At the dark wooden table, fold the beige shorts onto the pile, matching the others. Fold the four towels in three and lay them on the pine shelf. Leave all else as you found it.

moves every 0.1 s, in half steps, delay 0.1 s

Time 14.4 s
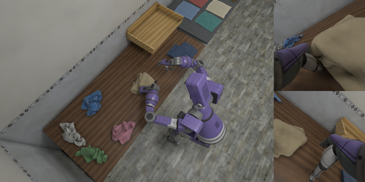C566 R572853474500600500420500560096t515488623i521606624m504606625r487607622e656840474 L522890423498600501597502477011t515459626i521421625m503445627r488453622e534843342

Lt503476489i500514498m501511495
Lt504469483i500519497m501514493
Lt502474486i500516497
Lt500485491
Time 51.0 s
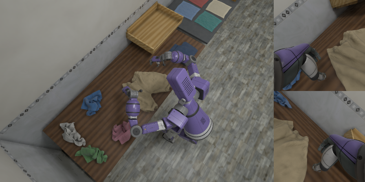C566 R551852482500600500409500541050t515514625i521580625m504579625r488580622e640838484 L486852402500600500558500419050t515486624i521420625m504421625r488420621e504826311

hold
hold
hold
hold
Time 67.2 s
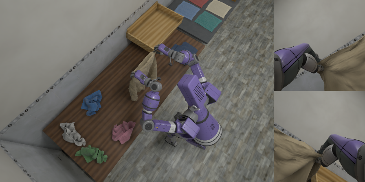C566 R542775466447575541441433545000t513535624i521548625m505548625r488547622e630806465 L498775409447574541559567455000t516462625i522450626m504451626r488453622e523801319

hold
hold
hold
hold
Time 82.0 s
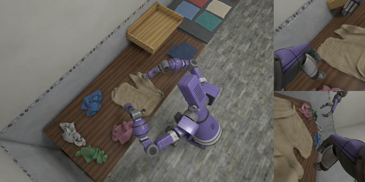C566 R528851449444579525438480424042t515518624i521575625m504575625r488576622e639834470 L491842359500600500553500415042t515482625i521424625m504425625r487424621e531824276

R535522503471520452500
R534516499475518458500
R532508498477516464500
R529504498480514467500
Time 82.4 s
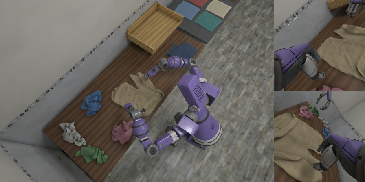C566 R537856449477597511422489439042t515518624i521575625m504575625r488576622e636831469 L491842359500600500553500415042t515482625i521424625m504425625r487424621e531824276

R523502497486510473500
R518502497488508479500
R513500497492506486500
R510498500495504491500
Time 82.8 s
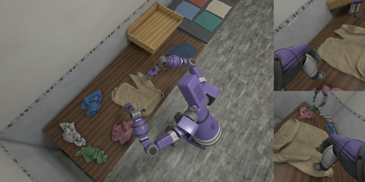C566 R543857448498600501416498446042t515518624i521575625m504575625r488576622e633828469 L491842359500600500553500415042t515482625i521424625m504425625r487424621e531824276

R504498499498502494500
R502500499
hold
hold
R488532494500496500500
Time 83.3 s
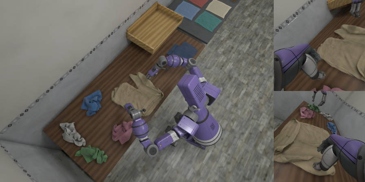C566 R543856448500600500415500447042t515518624i521575625m504575625r488576622e633828469 L491842359500600500553500415042t515482625i521424625m504425625r487424621e531824276

R476564488500494500500
R472576486500494500500
R473578485501492502500
R473576485501492502500
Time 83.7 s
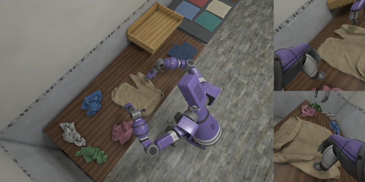C566 R539870446500600500418500443042t515518624i521575625m504575625r488576622e628836466 L491842359500600500553500415042t515482625i521424625m504425625r487424621e531824276

R473570485501492502500
R483560491
R495544496
R497534500
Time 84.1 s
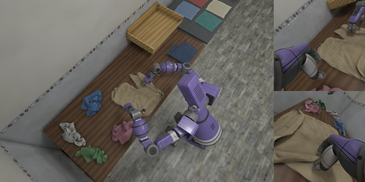C566 R534884443500600500420500440042t515518624i521575625m504575625r488576622e625842464 L491842359500600500553500415042t515482625i521424625m504425625r487424621e531824276

R497532500
R499520498
hold
hold
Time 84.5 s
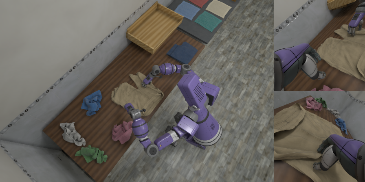C566 R534889443500600500420500440042t515518624i521575625m504575625r488576622e625844463 L491842359500600500553500415042t515482625i521424625m504425625r487424621e531824276

Rt500503500i500497500m500498500r500497500
Rt500505500i500495500m500496500r500495500
Ri500495500m500496500r500495500
Rt500504500i500495500m500496500r500495500
Rt500504500i500495500m500496500r500495500
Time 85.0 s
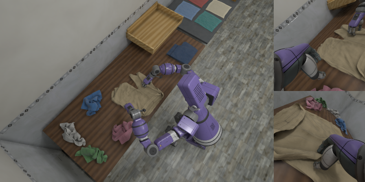C566 R534889443500600500420500440034t515522624i521571625m504572625r488572622e625844463 L491842359500600500553500415042t515482625i521424625m504425625r487424621e531824276

Ri500495500m500496500r500495500
Rt500504500i500495500m500496500r500495500
Rt500504500i500495500m500496500r500495500
Rt500504500i500495500m500496500r500495500
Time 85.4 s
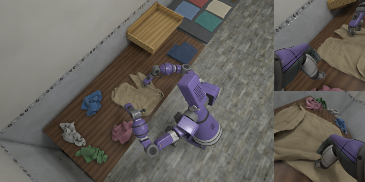C566 R534889443499600501420500440025t515526624i521565625m504567625r488566622e625844463 L491842359500600500553500415042t515482625i521424625m504425625r487424621e531824276

Rt500504500i500495500m500496500r500495500
Rt500504500i500495500m500496500r500495500
Rt500504500i500495500m500496500r500495500
Rt500504500i500494500m500495500r500495500
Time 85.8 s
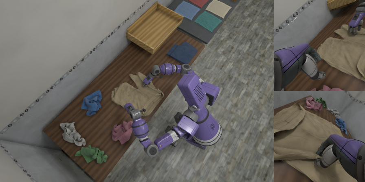C566 R534889443500600501420500440015t515530624i521559626m504562625r488560622e625844463 L491842359500600500553500415042t515482625i521424625m504425625r487424621e531824276

Rt499505500i500494500m500495500r500494500
Rt499505500i500494500m500495500r500494500
Rt500505500i500494499m500495500r500494500
Rt500505500i500494498m500495500r500494500
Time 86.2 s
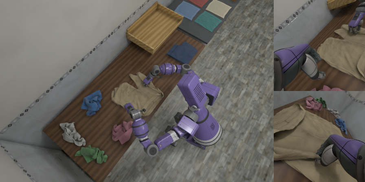C566 R534889443500600500420500440004t515535625i521553626m504557625r488553622e625844463 L491842359500600500553500415042t515482625i521424625m504425625r487424621e531824276

Rt500506500m500495500
Rt500507500m500494500
Rm500494500
Rt501510497m500498499
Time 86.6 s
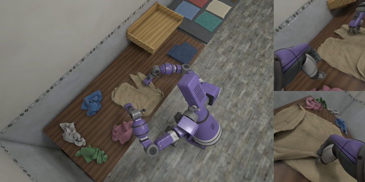C566 R534889443499600500420500440000t514537626i522551626m504551626r488547622e625844463 L491842359500600500553500415042t515482625i521424625m504425625r487424621e531824276

Rt502522492i498489496m500494497
Rt504533485i497482492m501491494
Rt505536482i497479490m501490494
Rm501490494
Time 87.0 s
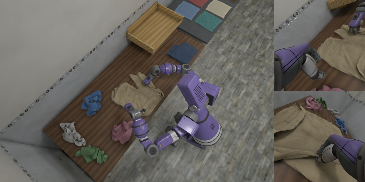C566 R534889443500600501420500440000t514539625i522551626m504551626r488547622e625844463 L491842359500600500553500415042t515482625i521424625m504425625r487424621e531824276

Ri496480491
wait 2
Rt505535483
R500498500
R501482502
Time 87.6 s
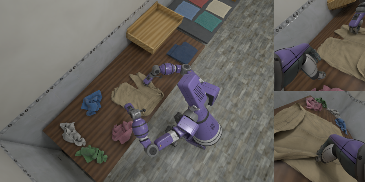C566 R534889443500600501420500440000t514540625i522550626m504551626r488547622e625844463 L491842359500600500553500415042t515482625i521424625m504425625r487424621e531824276

R502462503
R504454505e501472507
R505454506
R511454514500498500500
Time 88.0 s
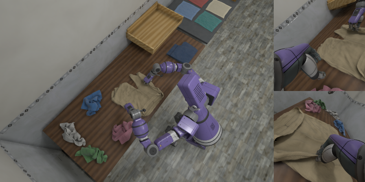C566 R535880444499600501420500440000t514540625i522550626m504551626r488547622e625839464 L491842359500600500553500415042t515482625i521424625m504425625r487424621e531824276

R519454521499496498500
R522454526499496498500
R521454527500496500500
R521456527500496500500
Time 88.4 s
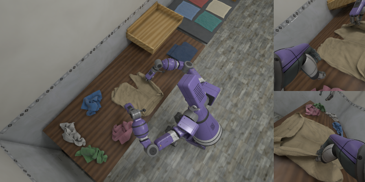C566 R539870449500600500422500437000t514540625i522550626m504551626r488547622e628835466 L491842359500600500553500415042t515482625i521424625m504425625r487424621e531824276

R524460527500496500500
R528482534500496500500
R533504540500494500500
R535518542e530502510
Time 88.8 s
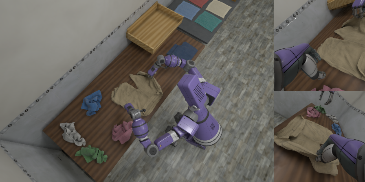C566 R545865456499600500425500434000t514540625i522550626m504551626r488547622e633834468 L491842359500600500553500415042t515482625i521424625m504425625r487424621e531824276

R535520542499496498500
R528526534
R517536522
R515542519
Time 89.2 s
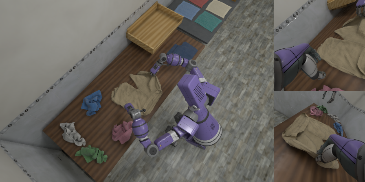C566 R551872464500600500426500433000t514540625i522550626m504551626r488547622e638836469 L491842359500600500553500415042t515482625i521424625m504425625r487424621e531824276

R513542517
R513542517
R512538516
R507524509
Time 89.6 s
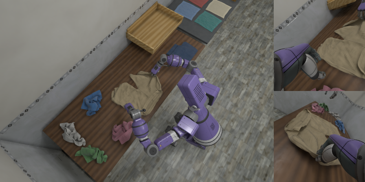C566 R554880467500600500426500433000t514540625i522550626m504551626r488547622e640839469 L491842359500600500553500415042t515482625i521424625m504425625r487424621e531824276

R502508503
hold
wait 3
R501502502
R505512506
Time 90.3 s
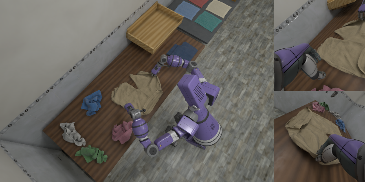C566 R555882468500600500426500433000t514540625i522550626m504551626r488547622e641840469 L491842359500600500553500415042t515482625i521424625m504425625r487424621e531824276

R509526511
R510532513
R510530513
R506516508
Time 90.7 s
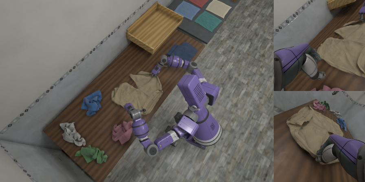C566 R557888470500600500426500433000t514540625i522550626m504551626r488547622e642843469 L491842359500600500553500415042t515482625i521424625m504425625r487424621e531824276

R502506503
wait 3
Rt505534484m501490495
Rt503522490i498491495m501498497r499507501
R501500502t501498498i499509500m500514500r499518501
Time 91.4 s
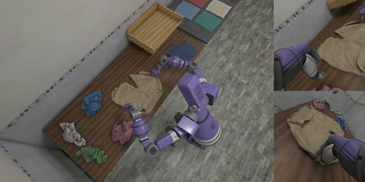C566 R557889471500600500426500433000t514540625i522550626m504551626r488547622e643843469 L491842359500600500553500415042t515482625i521424625m504425625r487424621e531824276

Rt501479500i499518500m500519500r499525500
Rt501474500i499521500m500522500r500518500
Rt501479500i499518499r501508499
Rt500492500m500507500r501506499
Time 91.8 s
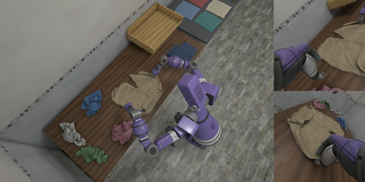C566 R557889471500600500426500433027t515525625i521566626m504569625r487570623e643843469 L491842359500600500553500415042t515482625i521424625m504425625r487424621e531824276

Rt500499500i500503500
hold
hold
hold
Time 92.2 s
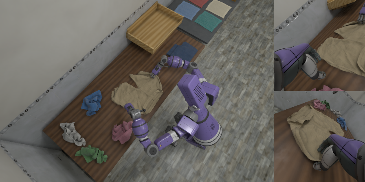C566 R557889471500600500426500433043t515518624i521575626m504576625r488576622e643843469 L491842359500600500553500415042t515482625i521424625m504425625r487424621e531824276

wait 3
R501500502
hold
R501496502 L502502499500502500500
R502482499e505486504 L510512497500512500500
R502468496 L519524495500524500500
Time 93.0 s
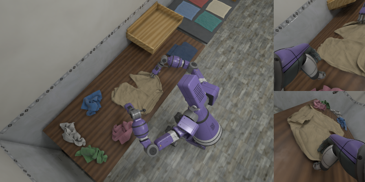C566 R557888471500600500426500433043t515518624i521575626m504576625r488576622e643842469 L492842359500600500551500414042t515482625i521424625m504425625r487424621e532824275

R505460496 L524530494500530500500
R504460495 L524530494500530500500
R504460495 L524530494500530500500
R505464491500500500500 L525528496502530499500
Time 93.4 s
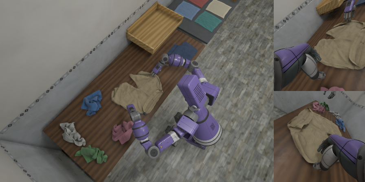C566 R558879470500600500426500433043t515518624i521575626m504576625r488576622e644839470 L497849358500600500531500405042t515482625i521424625m504425625r487424621e534825272

R511472471500502500500 L527530499502530499500
R518482451500504500500 L527532502500532500500
R523488442500504500500 L528532504500532500500
R524490439500504500500e534492504 L528530504500532500500
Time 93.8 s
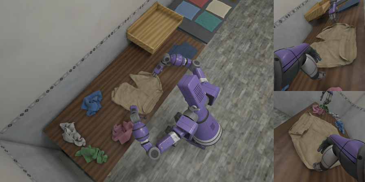C566 R560874464500600500425500434043t515518624i521575626m504576625r488576622e648837471 L502854357500600500511500401042t515482625i521424625m504425625r487424621e535826271

R522490440498504501500 L528530504500532500500
R522488440498504501500 L530532502500532500500
R522490440500504500500 L531534504500532500500
R522490440499504498500 L528532504499532498500
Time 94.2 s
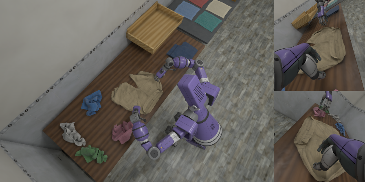C566 R565872451499600500423500437043t515518624i521575626m504576625r488576622e655836472 L508861358499600500486500401042t515482625i521424625m504425625r487424621e535828271

R522490440499504498500 L528530504499530498500
R521490446500504500500 L525530503500528500500
R512492466498504501500 L517518502500518500500
hold
